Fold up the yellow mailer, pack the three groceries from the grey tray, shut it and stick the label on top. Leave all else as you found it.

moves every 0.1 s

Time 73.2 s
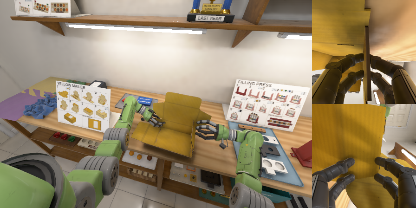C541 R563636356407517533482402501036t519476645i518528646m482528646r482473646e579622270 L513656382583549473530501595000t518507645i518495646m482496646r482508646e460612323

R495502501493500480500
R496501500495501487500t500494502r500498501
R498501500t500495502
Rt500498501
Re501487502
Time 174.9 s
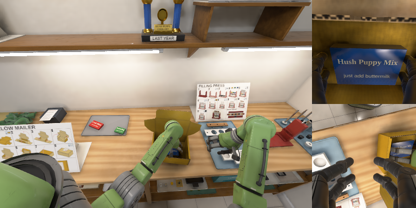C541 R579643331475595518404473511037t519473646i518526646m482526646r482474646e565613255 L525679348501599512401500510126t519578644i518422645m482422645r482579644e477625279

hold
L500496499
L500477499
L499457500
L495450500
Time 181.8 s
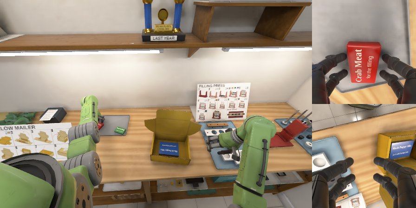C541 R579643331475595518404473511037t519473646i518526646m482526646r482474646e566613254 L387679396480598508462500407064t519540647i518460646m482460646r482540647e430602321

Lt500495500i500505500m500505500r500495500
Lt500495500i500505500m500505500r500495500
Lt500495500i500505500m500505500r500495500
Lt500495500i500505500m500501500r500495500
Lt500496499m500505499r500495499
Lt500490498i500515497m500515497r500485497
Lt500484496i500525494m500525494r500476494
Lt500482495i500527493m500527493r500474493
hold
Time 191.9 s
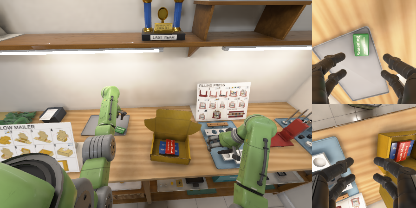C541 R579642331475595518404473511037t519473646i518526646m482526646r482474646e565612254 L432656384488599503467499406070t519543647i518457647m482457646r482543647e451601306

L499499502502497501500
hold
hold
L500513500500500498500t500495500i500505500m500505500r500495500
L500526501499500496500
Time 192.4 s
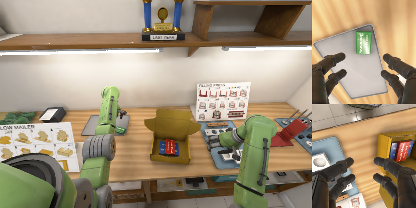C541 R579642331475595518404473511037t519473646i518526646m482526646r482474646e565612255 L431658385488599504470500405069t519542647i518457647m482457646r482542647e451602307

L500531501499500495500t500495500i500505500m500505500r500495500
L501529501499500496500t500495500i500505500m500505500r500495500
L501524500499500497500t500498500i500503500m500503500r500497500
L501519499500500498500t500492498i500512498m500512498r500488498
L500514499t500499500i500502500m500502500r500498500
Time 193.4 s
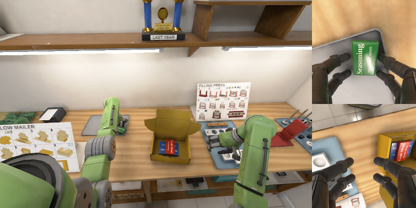C541 R579642331475595518404473511037t519473646i518526646m482526646r482474646e565612254 L432678386495600502470500405050t518533646i518466647m482466646r482534647e449608309

L500500498r500501500
Lt500503500
Lt500499501i500503500m500503500r500497500
Lt500496501i500505500m500505500r500495500
L500500499i500505500r500495500
Lt500502500i500505500m500505500r500495500
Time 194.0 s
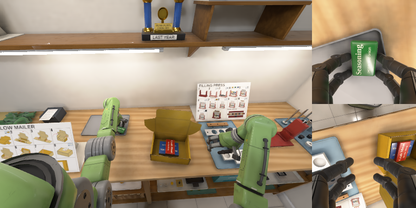C541 R579642331475595518404473511037t519473646i518526646m482526646r482474646e565612254 L432678386495600502470500405046t518531647i518469647m482469647r482531647e449608309

Li500500499m500499500r500495500
Lt500492498i500509498m500508498r500491498
Lt500484496i500518495m500518495r500482495
Lt500479494i500527492m500527492r500474491
hold
Lt500482495
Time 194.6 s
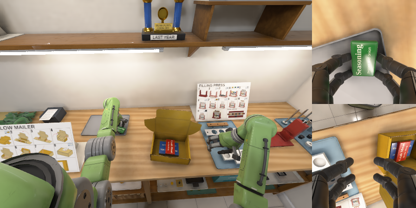C541 R579642331475595518404473511037t519473646i518526646m482526646r482474646e565612254 L432679386495600502470500405042t518528646i518470646m482470646r482529646e449608309

Lm500525492
hold
L500497499
L500487499
L501476498
L501463498500501500500
L502455497500503500500
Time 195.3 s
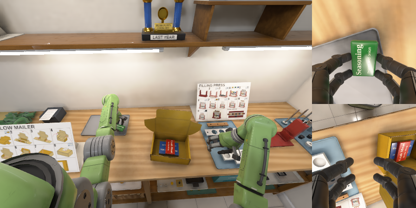C541 R579642331475595518404473511037t519473646i518526646m482526646r482474646e565612254 L432669386495600502470500405042t518528646i518470646m482470646r482529646e449605308

L506459491499508500500
L512471485497514499500
L517483479497521499500
L520491475497526499500
L522496473496528499500
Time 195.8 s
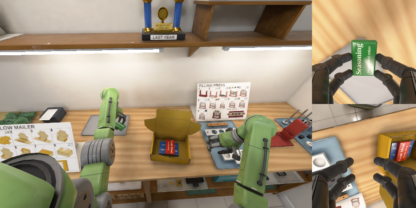C541 R579642331475595518404473511037t519473646i518526646m482526646r482474646e565612254 L439656378496600501443498418042t518528646i518470646m482470646r482529646e452602301

L522496473496528499500
L522496473496528498500e508508482
L522496473497528498500
L524497474497527498500
L526497475497526498500
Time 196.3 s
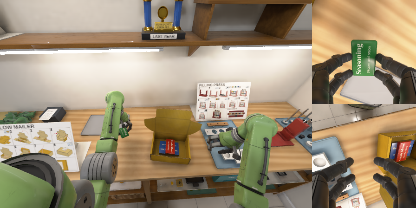C541 R579641331475595518404473511037t519473646i518526646m482526646r482474646e565611255 L451653364498600498410497456042t518528646i518470646m482470646r482529646e457604289

L531497477498523498500
L536498480498521498500
L541499482499517499500
L547499485500514499500
L553500487501511498500
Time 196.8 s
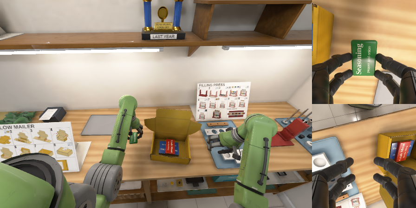C541 R579641331475595518404473511037t519473646i518526646m482526646r482474646e565612255 L471652355498600498400498490042t518528646i518470646m482470646r482529646e462607281

L557500489501509498500
L559501490502507499500
L561501491503506499500
L562500491503506499500
L562500491502506499500
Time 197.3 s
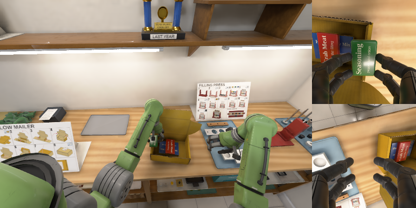C541 R579641331475595518404473511037t519473646i518526646m482526646r482474646e565612255 L502652350499600502400499504042t518528646i518470646m482470646r482529646e471607281

L561500492502505499500
L557501492503505499500
L536500494
L513499497
hold
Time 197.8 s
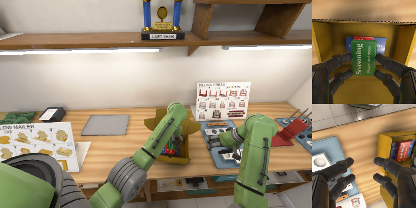C541 R579641331475595518404473511037t519473646i518526646m482526646r482474646e565612255 L525653348499600506401499510042t518528646i518470646m482470646r482529646e479606284

hold
L498500500500500499500
hold
L499507499
L499520499
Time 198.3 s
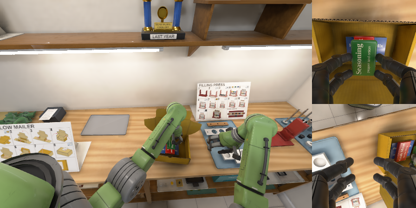C541 R579641331475595518404473511037t519473646i518526646m482526646r482474646e565612255 L525654348500600505401500510042t518528646i518470646m482470646r482529646e479606284

L499528499
L499526500
L499520499
L499515499
L499509499
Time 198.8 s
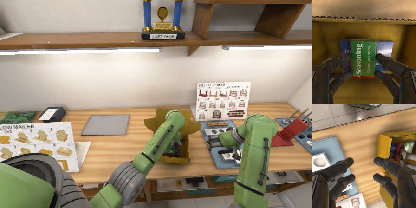C541 R579641331475595518404473511037t519473646i518526646m482526646r482474646e565612255 L525666348500600505401500510042t518528646i518470646m482470646r482529646e479612283

hold
L499501499
hold
hold
Lt500491498i500514497m500513497r500487497
Lt500501500i500501500m500501500r500499500
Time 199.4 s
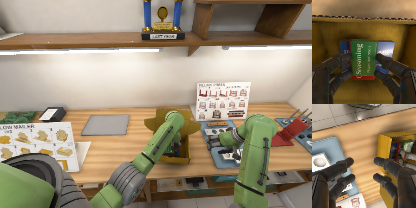C541 R579641331475595518404473511037t519473646i518526646m482526646r482474646e565612255 L525667348500600505401500510042t518528646i518470646m482470646r482529646e479613283

Li500499500m500499500r500501500
Lt500501500i500499500m500499500r500501500
Lt500501500i500498500m500498500r500501500
Lt500502500i500498500m500498500r500502500
Lt500509500i500491500m500492500r500509500
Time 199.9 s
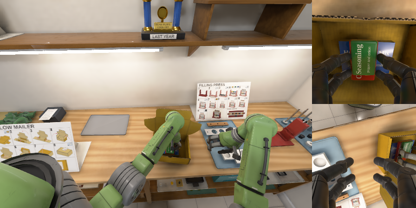C541 R579641331475595518404473511037t519473646i518526646m482526646r482474646e565612255 L525667348500600505401500510048t518531647i518467646m482467646r482531647e479613283

Lt500508500i500493500m500493500r500508500
Li500495500m500495500
Li500499500
hold
hold
L499491499
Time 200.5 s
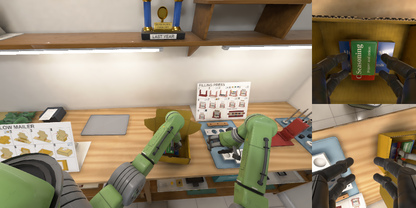C541 R579641331475595518404473511037t519473646i518526646m482526646r482474646e565612255 L525667348500600505401500510062t518539647i518461646m482461646r482539647e479613283

L499476499
L500465499
L500462499e504486505
L499471499e504492505
L499486500e502496504
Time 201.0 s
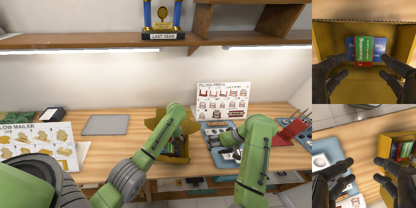C541 R579641331475595518404473511037t519473646i518526646m482526646r482474646e565611255 L525652348501600506401500510062t518539647i518461646m482461646r482539647e480607284

Le501499502
hold
L499499499
B496498503
B485493513
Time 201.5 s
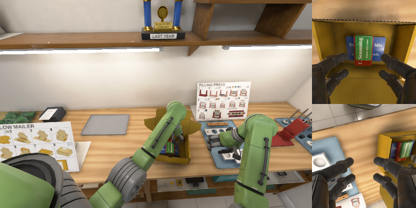C541 R579641331475595518404473511037t519473646i518526646m482526646r482474646e565611254 L525651348500600505401500510062t518539647i518461646m482461646r482539647e480607283

B471487525
L500497494 B459481535
B454479538
B457480536
B467485528
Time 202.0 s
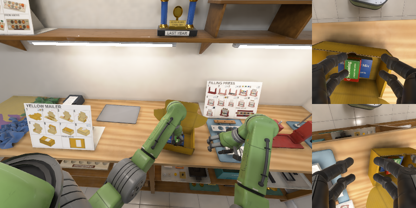C541 R579640331475595519404473511037t519473646i518526646m482526646r482474646e565611256 L525650348501600506401500510062t518539647i518461646m482461646r482539647e480607286

B482492516
hold
hold
hold
hold
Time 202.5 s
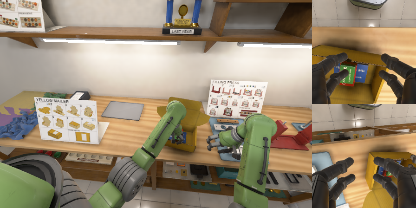C541 R579641330475595518404473511037t519473646i518526646m482526646r482474646e565611253 L525652347500600505401500510062t518539647i518461646m482461646r482539647e480606282

hold
hold
hold
hold
hold
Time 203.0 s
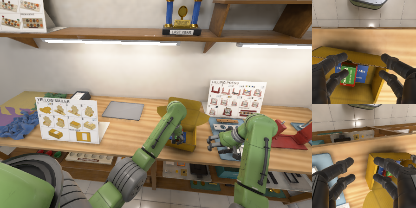C541 R579641331475595518404473511037t519473646i518526646m482526646r482474646e565612256 L525651348500600506401500510062t518539647i518461646m482461646r482539647e480607285

R498498502501499499500 L497499502500502499500
R491488510505491495500t500505500i500495500m500495500r500505500 L487493507500510496500
R484479521509483491500 L477488514500518492500
R480474528510479488500t500505500i500495500m500495500r500505500 L472486519500522489500
R480475529510479488500t500505500i500495500m500495500r500505500 L471487521500523489500
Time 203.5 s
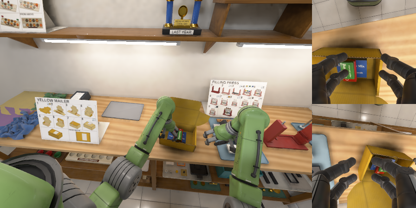C541 R574634339481595524402484489027t519478646i518522646m482522646r482478646e564611261 L517647354512599504406510532062t518539647i518461646m482461646r482539647e475607286

R481475530510479487500t500505500i500495500m500495500r500505500e494494521 L472487522502523489500
R482475529509479487500t500505500i500495500m500495500r500505500e492490520 L472487521503523489500
R481474528509479486500t500505500i500495500m500495500r500505500 L472487520504522489500
R481474527509479486500t500505500i500495500m500495500r500505500e490491521 L473486520505522489500
R482475527508479485500t500505500i500495500m500495500r500505500e490489521 L473487519506522489500
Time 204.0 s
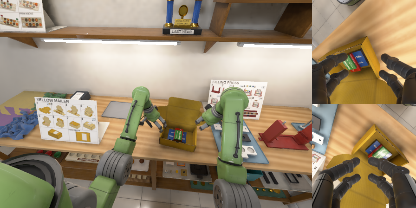C541 R565621355494594534414512451012t519486646i518515647m482515647r482486647e560607271 L503640365533594500431524569062t518539647i518461646m482461646r482539647e467606293

R482474528507479485500t500505500i500495500m500495500r500505500 L472487520507521489500
R482475529507480485500t500505500i500495500m500495500r500505500 L472488520507520488500
R482475529507480484500t500505500i500495500m500495500r500505500 L473487520508520488500
R482475528506480483500t500505500i500495500m500495500r500505500 L473487520510520488500
R482474527505481483500i500495500m500495500r500505500 L475487518510518489500
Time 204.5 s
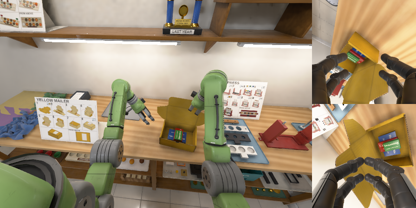C541 R555607371505590544446540426000t519494647i518508647m482508647r482492647e553601285 L489633376552585496469523592062t518539647i518461646m482461646r482539647e458602304

R482474527505481483500t500507497i500489495m500489495r500511495 L484492510506511493500
R484476526504482483500t500511495i500483492m500483492r500517492 L495496503
R491485515503489489500t500505498i500494497m500494497r500506497 L501499498501500500500
hold
Rt500503498i500495498m500495498r500505498
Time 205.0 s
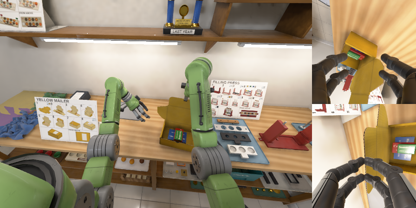C541 R549598382514585551476552418000t519495647i518507647m482506647r482494647e547596293 L485632379557582496479520596062t518539647i518461646m482461646r482539647e455601307

Rm500495498r500505498
L500499499
Ri500495498
R501500499m500496498
Rr500504498
